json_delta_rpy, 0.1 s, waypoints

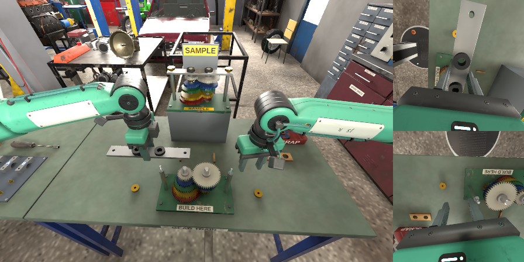R 417 -178 190, 1 1 -100, -12 99 1, 46. L 471 139 208, 0 0 -100, 100 -7 0, 39. Base. Camera 138 -3 603, 73 -2 -68, -3 -100 0

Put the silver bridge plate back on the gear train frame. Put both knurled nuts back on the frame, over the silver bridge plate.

{"right": {"position": {"x": -1.7, "y": -50.0, "z": -80.0}, "rotation": {"roll": -0.5, "pitch": 0.2, "yaw": 7.3}}, "left": {"position": {"x": -23.3, "y": -99.3, "z": 0.0}, "rotation": {"roll": -0.1, "pitch": -0.1, "yaw": 0.0}, "grip": 0.27}, "base": {"forward": 0.3, "left": 0.1, "turn_left": 0.0}}
